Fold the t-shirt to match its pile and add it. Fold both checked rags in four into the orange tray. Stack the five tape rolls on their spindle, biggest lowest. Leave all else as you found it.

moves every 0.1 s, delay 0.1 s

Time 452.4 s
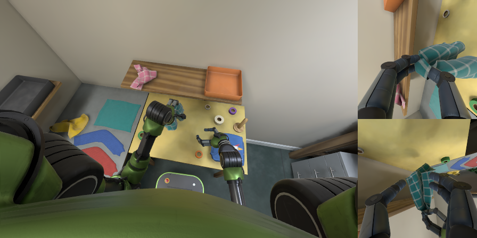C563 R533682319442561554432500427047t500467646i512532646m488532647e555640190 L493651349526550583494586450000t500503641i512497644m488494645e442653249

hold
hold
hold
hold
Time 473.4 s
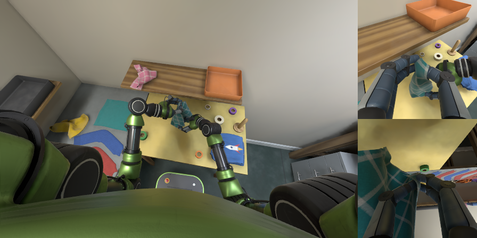C563 R502694337429570510486500401000t500495642i512506644m488505644e555653229 L498648349557550565571510431000t500503641i512496644m488495645e444653247

R504498493499501494500 L488500493490486497500
R504497493499502494500 L488499494490486497500
R505497493499501493500 L487500493490486497500
R505497493499502493500 L487500494490485497500
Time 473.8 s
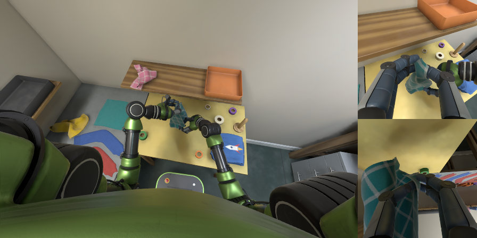C563 R503693336434574511484500401000t500495642i512506644m488505644e556653228 L495649347549555567580501440000t500503641i512496644m488496645e443653242

R505496492499501493500 L487501493489485497500
R504496492499502493500 L487501493489485497500
R504496492500501493500 L487501493490485497500
R504496492500502493500 L487501493490485498500
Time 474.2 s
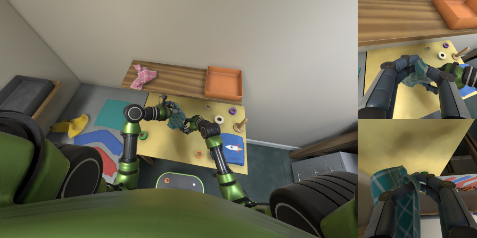C563 R505692333440580511482501402000t500495642i512506644m488505644e557653226 L490649346540562567589492455000t500503641i512496644m488496645e443652238

R504495491500502493500 L487501492490485497500
R504495490499502493500 L487501492489485497500
R504494490499502493500 L487502492489485497500
R504494490499501492500 L486502493489485498500
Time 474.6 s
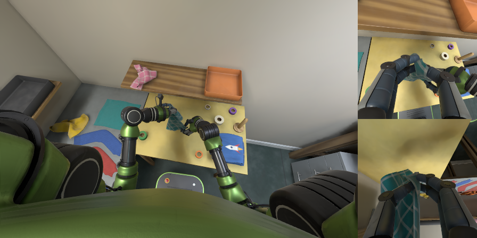C563 R506691331447584512480501402000t500495642i512506644m488505644e558652225 L486650344531569565595485472000t500503641i512496644m488496645e442652235

R504492490499501492500 L486502493490485498500
R505491489499502492500 L486502493490486497500
R505489488499502492500 L486503492490485497500
R504489488499502492500 L486504492489485497500
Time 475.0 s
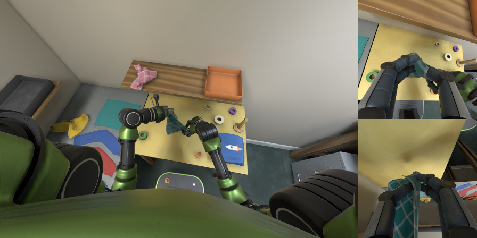C563 R508688327456589512478502402000t500495642i512506644m488505644e559652224 L480652341521577561597479492000t500503641i512496644m488496645e442651233

R504487488499502492500 L486504492489485498500
R503487488499502493500 L486504492490485498500
R503487488499502493500 L487505492490485498500
R503487488499502493500 L487505492490485497500
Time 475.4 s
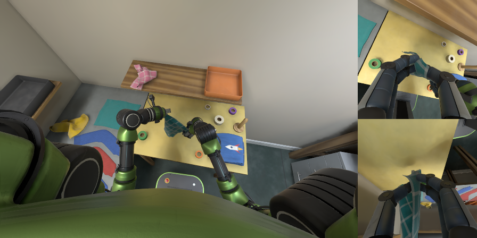C563 R509684324464592512476503403000t500495642i512506644m488505644e560652223 L476653339514583554597477511000t500503641i512495645m488496645e442651231

R502487489499502492500 L487505492489486497500
R501486489499502492500 L487506493489485497500
R500487490499502492500 L488506493489485498500
R500487491499502492500 L488507493489485498500
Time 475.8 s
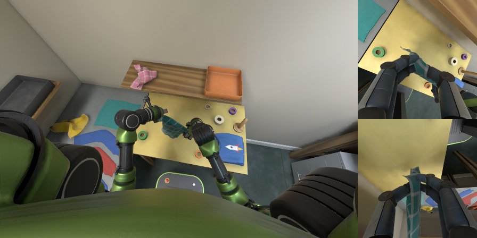C563 R510681321471595512475504403000t500495642i512506644m488505644e561652224 L472655337509588546593476527000t500503641i512495645m488496645e442651231

R499489492499502492500 L488507493490485498500
R498489493499502492500i500488495 L488508493490485497500
R498489493499501492500 L489508493490485497500
R498488493499501492500 L489509493489486497500
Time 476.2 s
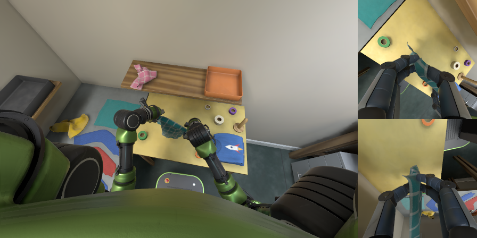C563 R510677318480597511473506404000t500495642i512505644m488505644e561652227 L468658335505593537587477545000t500503641i512496645m488496645e442651230

R498488493499501492500 L489510493489486497500
R498489493499502492500 L489511493489485498500
R497489494499502492500 L490511493490485498500
R496489494499502492500 L491511494490485498500
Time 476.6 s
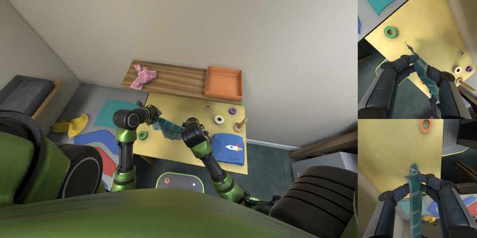C563 R509674317489599511472507404000t500495642i512505644m488505644e559653231 L465662333502597526577482561000t500503641i512495645m488496645e442651231

R496489495499502492500 L491512494490485497500
R496490495499502492500 L491512494489485497500
R496490496499502493500 L492512494490487497500
R496491496499502494500 L493511495491488498500
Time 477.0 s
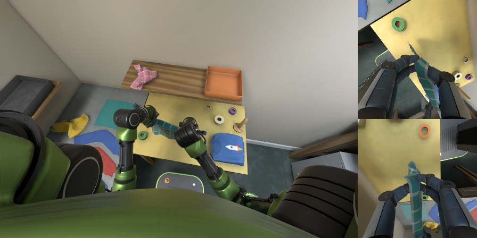C563 R508670315498600510470509405000t500495642i512505644m488505644e556653235 L462666331502599515566487574000t500503641i512496645m488496645e443651232

R496493497499501495500 L495508496494491499500
R498495497499501496500 L496506497495493499500
L498503497
hold
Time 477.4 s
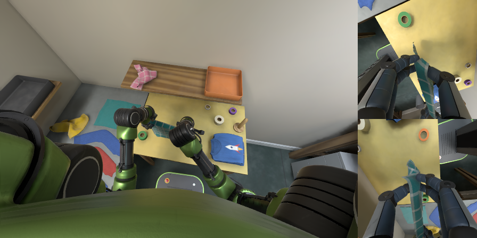C563 R507669314503600509470509405000t500495642i512505644m488505644e554653237 L460668330503600509559491580000t500503641i512496644m488496645e443651233

R500499499
hold
hold
hold
